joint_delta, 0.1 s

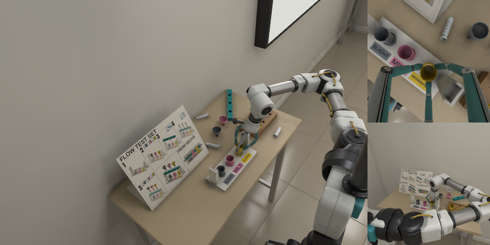R joints 96 67 -85 121 -94 79 -37, 483 -199 63, 26 15 -95, 5 -99 -14, 33, tips 0 -23 200, 19 11 199, -20 11 199. Torso joints 303. Base. Camera 107 629 1133, 47 -54 -69, -82 -57 -11

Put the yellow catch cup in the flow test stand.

R490498495495496494497497t500501499i499500499m501499500 B500500500
